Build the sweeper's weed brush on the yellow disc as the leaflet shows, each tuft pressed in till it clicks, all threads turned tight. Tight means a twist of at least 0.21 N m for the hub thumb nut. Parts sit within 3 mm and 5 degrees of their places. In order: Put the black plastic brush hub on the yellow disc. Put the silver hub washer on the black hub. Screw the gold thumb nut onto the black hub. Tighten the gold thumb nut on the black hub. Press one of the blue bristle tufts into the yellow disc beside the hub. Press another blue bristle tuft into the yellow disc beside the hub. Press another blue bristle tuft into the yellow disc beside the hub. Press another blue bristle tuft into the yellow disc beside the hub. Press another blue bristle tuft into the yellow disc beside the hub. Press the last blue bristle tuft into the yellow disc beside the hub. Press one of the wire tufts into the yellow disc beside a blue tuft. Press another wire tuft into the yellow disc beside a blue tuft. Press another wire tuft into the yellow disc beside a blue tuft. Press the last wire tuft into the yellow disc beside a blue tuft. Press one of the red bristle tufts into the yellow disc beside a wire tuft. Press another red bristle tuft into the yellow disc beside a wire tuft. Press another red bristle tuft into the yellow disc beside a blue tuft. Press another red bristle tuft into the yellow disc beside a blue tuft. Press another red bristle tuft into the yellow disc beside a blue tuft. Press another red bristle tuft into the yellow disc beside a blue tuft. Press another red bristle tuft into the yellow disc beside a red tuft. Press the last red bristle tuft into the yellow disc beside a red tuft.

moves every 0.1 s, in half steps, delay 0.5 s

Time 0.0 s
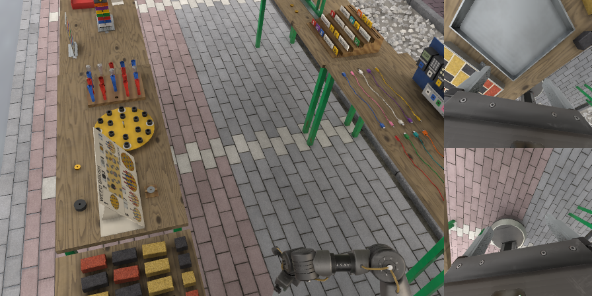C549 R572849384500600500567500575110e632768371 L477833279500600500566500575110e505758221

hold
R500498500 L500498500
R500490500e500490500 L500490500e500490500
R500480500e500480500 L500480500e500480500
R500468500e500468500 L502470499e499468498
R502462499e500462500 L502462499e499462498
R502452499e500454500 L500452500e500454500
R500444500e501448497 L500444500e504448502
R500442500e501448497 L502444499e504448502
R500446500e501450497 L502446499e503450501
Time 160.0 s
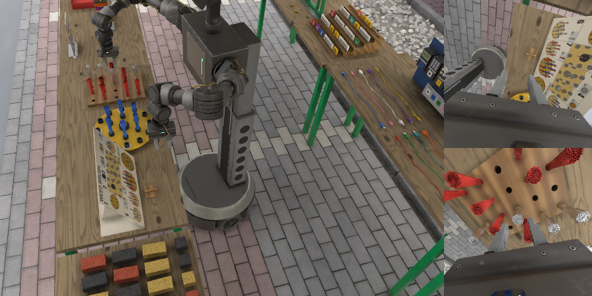C549 R351849702500600500400500499042e390752740 L449808514500600500403500475042e496714484

hold
hold
R499528498
R498558497
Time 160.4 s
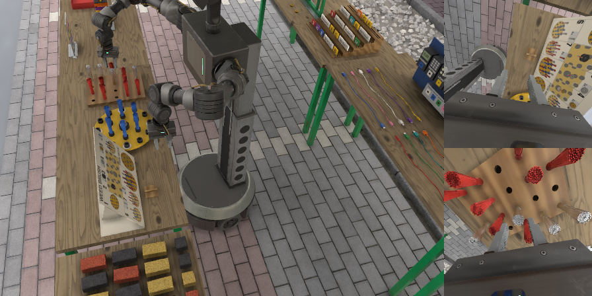C549 R351850702500600500400500499042e390752740 L449808514500600500403500475042e496714484

R499574498
R497566499
R500548500
R503528501
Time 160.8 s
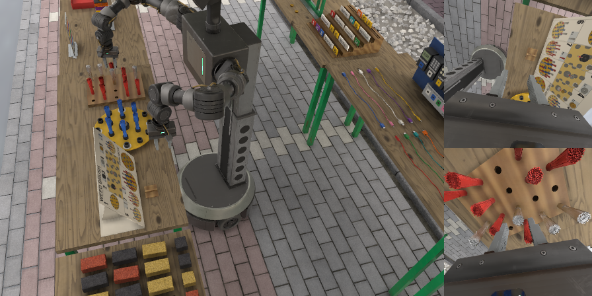C549 R351850702500600500400500499042e390752740 L449808514500600500403500475042e496714484

R503512501
hold
hold
R500500500500500500471
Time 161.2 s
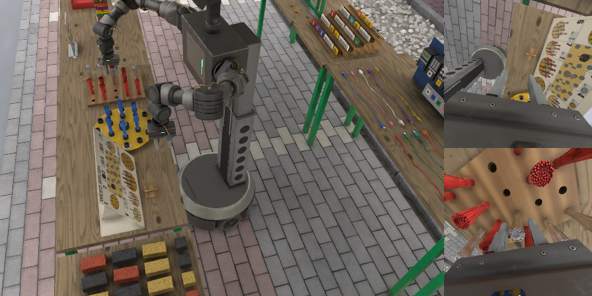C549 R350864701500600500400500499042e387759736 L449808514500600500403500475042e496714484

hold
hold
R500498500
hold
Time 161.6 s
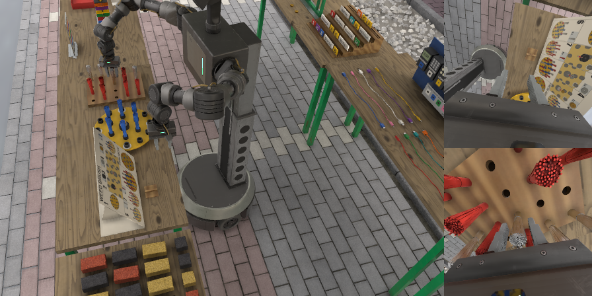C549 R351866702500600500400500499042e387760736 L449808514500600500403500475042e496714484

hold
hold
hold
hold
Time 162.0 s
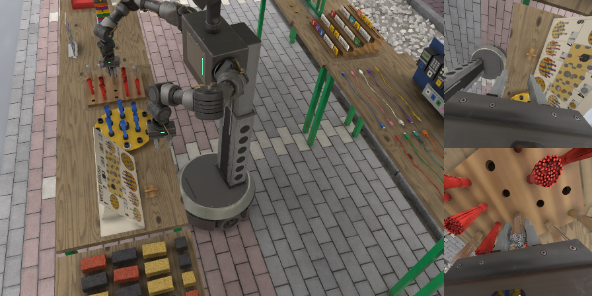C549 R351866702500600500400500499026e387760736 L449808514500600500403500475042e496714484

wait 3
R501458497
R503418493
R509392476e510446513
R517392459
R522402437
R525414419
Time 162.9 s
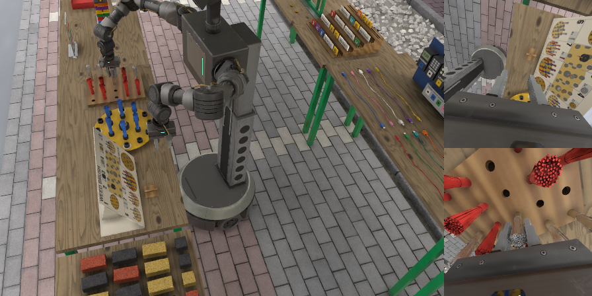C549 R351865702500600500400500499026e387759736 L449808514500600500403500475042e496714484

R528430405
R531440398e469456439
R535452394e467448424
R537458392e468454418
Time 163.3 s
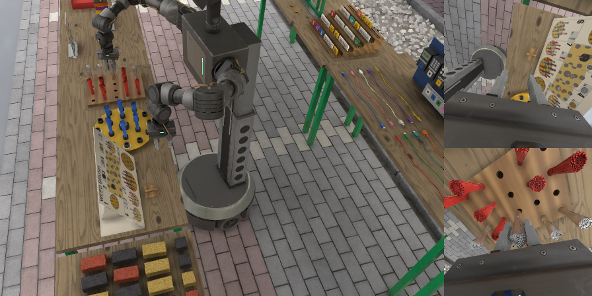C549 R352848698500600499400500499026e388751738 L449808514500600500403500475042e496714484

R538466390e470464413
R536470391
R536476388e476468400
R536478388e481462394
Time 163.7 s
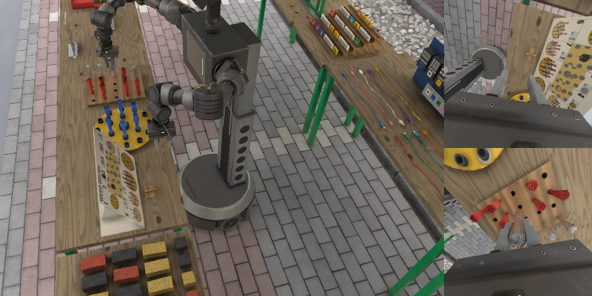C549 R358832678500600500400500499026e382741727 L449808514500600500403500475042e496714484

R536480388e486466391
R538480387e492476392
R538480387
R536480388
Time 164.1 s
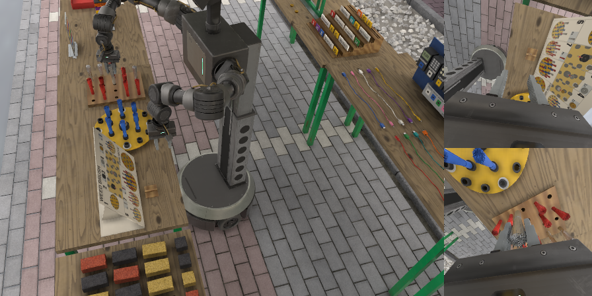C549 R365826656500600500400500499026e377734709 L449808514500600500403500475042e496714484

R536480388
R536482388
R538480387e521486390
R536482388e529486391
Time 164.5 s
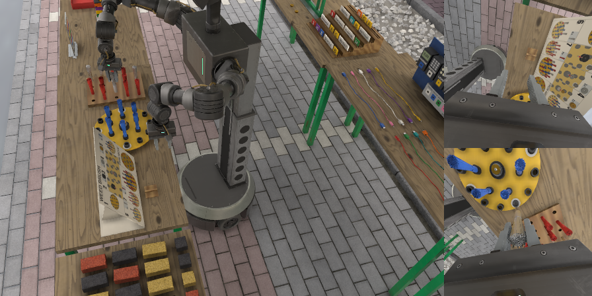C549 R371822636500600500400500499026e375730692 L449808514500600500403500475042e496714484

R536484388
R538492387
R538506390
R535526396
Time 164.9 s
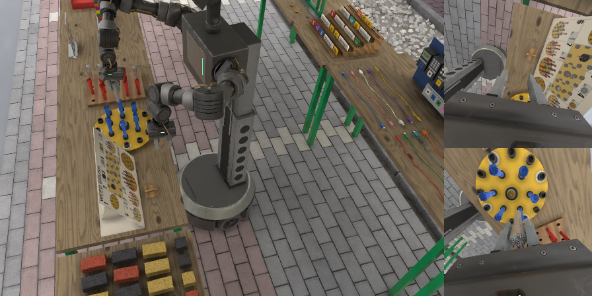C549 R379818611500600500400500499026e376727666 L449808514500600500403500475042e496714484

R527558418
R518588442e524560433
R508610471
R500612493
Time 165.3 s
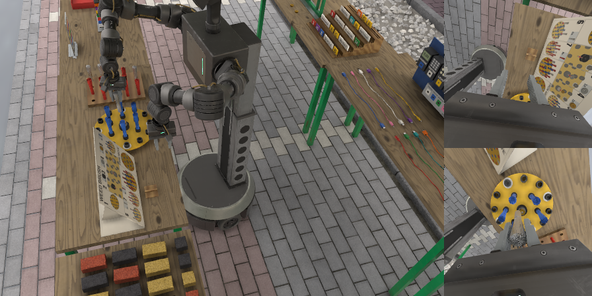C549 R386816589500600500400500499026e383727644 L449808514500600500403500475042e496714484

R498598504
R498574504
R499546503
R500524500
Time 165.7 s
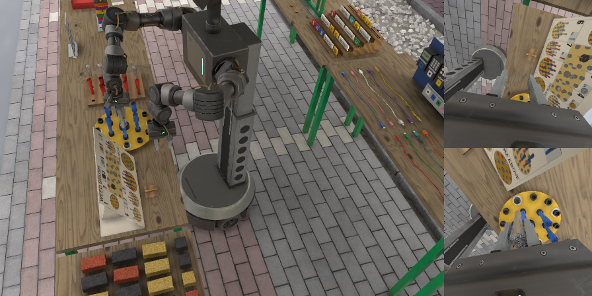C549 R391829573500600500400500499026e389738630 L449808514500600500403500475042e496714484

R500510500
R501504502
hold
hold
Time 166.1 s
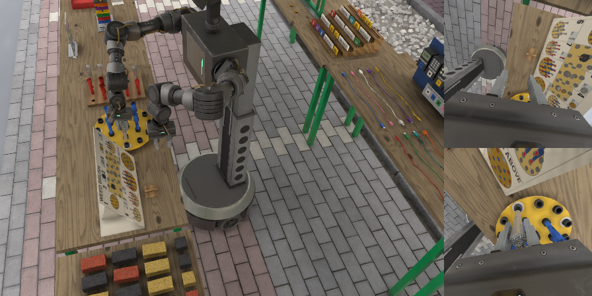C549 R391846573500600500400500499026e388750628 L449808514500600500403500475042e496714484

hold
hold
R499504498
R497512499
